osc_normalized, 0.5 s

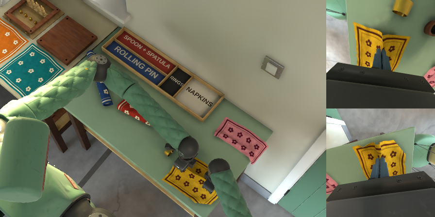R 574 -382 62, -3 0 -100, -100 0 3, 2. L 570 -234 62, -3 0 -100, 100 0 -3, 2. Base. Camera 16 -562 1809, 36 30 -88, 64 -77 0

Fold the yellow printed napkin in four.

[0.046, 0.000, 0.236, -0.006, 0.225, -0.001, 1.00, 0.046, 0.001, 0.237, -0.001, 0.222, -0.002, 0.95, 0.000, 0.000, 0.000]
